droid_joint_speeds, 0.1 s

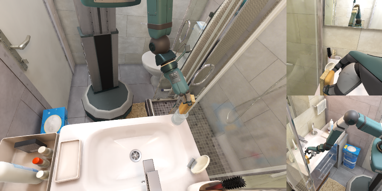R joints -10 55 103 -36 47, 701 145 1052, 38 51 -77, 89 -44 14, 26, tips 15 16 124, 15 70 126, 6 44 71. Torso joints 858. Camera 854 -205 1459, -46 37 -81, 45 88 15

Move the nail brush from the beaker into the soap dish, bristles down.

[0.27, 0.07, 0.29, -0.73, 0.36, 0.89, 0.000, 0.000, 0.000, 0.000, 0.000, 0.000, 0.000, 0.000, 0.000, 0.000]
